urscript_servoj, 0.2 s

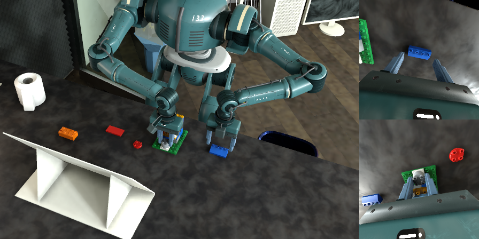R joints 80 1 -92 79 -100 86 78, 433 76 39, 0 0 -100, 1 -100 0, 30. L joints 83 65 -96 121 80 -81 -123, 375 266 50, 1 0 -100, 0 100 0, 76. Torso joints 285. Base. Camera 1390 462 1169, -67 -24 -70, -37 93 4
servoj([1.3889, 0.0119, -1.6117, 1.3749, -1.7412, 1.4951, 1.3631]) # right
rq_move(186) # right
servoj([1.4448, 1.1421, -1.6778, 2.1186, 1.4043, -1.4072, -2.1456]) # left
rq_move(80) # left
set_torso([0.285])
set_base([0.000, 0.000, 0.0000])

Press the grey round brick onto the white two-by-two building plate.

servoj([1.3806, 0.0100, -1.6177, 1.3680, -1.7474, 1.4868, 1.3601]) # right
rq_move(255) # right
servoj([1.4445, 1.1414, -1.6779, 2.1168, 1.4047, -1.4068, -2.1467]) # left
set_base([0.000, 0.000, 0.0001])
